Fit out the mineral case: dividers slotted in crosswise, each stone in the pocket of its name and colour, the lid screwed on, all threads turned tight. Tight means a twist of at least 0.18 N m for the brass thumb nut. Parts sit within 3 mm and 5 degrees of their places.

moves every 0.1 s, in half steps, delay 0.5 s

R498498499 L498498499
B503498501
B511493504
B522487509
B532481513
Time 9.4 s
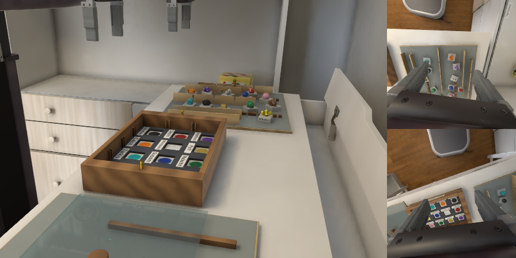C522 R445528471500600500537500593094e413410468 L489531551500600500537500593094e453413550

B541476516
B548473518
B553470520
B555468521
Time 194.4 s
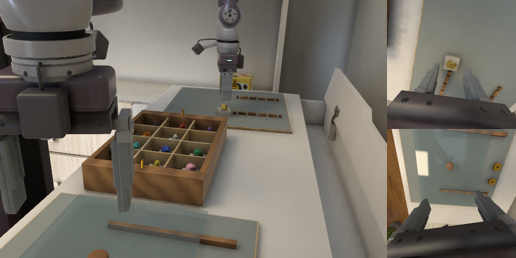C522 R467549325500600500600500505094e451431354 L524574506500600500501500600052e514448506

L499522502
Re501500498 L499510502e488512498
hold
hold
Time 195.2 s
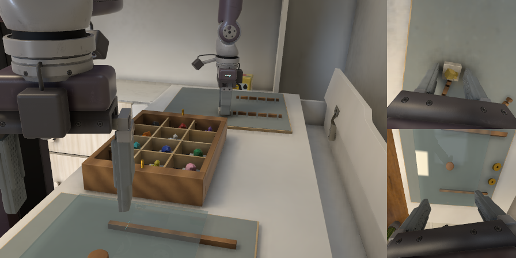C522 R467549326500600500600500505094e451431354 L524585506500600500501500600052e515458506

hold
hold
Re501500498 L500484500e488488498
L500468500e486472498
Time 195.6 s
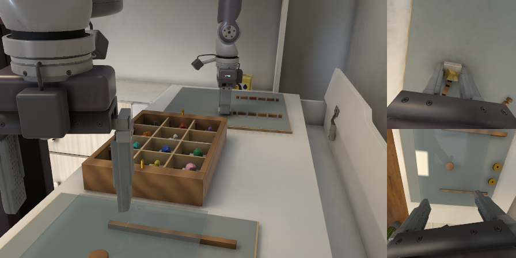C522 R468549325500600500600500505094e451431354 L524585506500600500501500600035e514458506

L499448502
L498436499500504500500
L495440490500516500500
L493450477500532500500
L489464463499550502500
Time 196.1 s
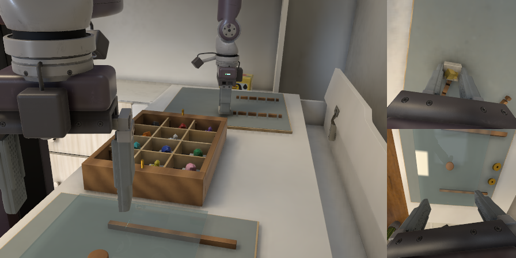C522 R467549326500600500600500505094e451431354 L524581506500600500501500600035e513455506

L486478453499564502500
L485488447500572500500
L484494446500574500500
L484498446500574500500
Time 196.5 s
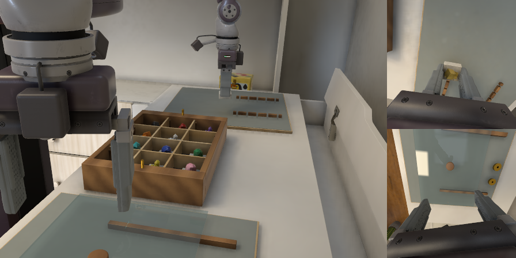C522 R467549326500600500600500505094e451431354 L523569503501600500514499599035e510443503

L484500446500574500500
L482500446500574500500
L482500446497574501500
L481500448497572501500
